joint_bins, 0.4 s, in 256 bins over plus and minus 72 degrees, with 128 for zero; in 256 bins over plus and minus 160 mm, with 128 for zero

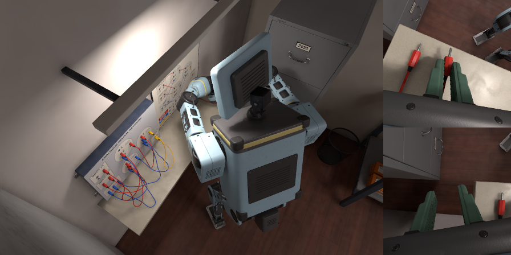R joints 117 10 -117 49 -79 94 -15, 597 -206 66, -26 -33 -91, -79 61 0, 32. L joints 113 -3 -116 51 -44 65 86, 522 -78 41, -34 -38 -86, -74 67 0, 11. Torso joints 399. Base. Camera -363 476 1346, 50 -20 -84, -35 -94 1

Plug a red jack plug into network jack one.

128 125 130 141 130 128 147 75 133 145 130 151 127 133 117 1 128 128 128 128
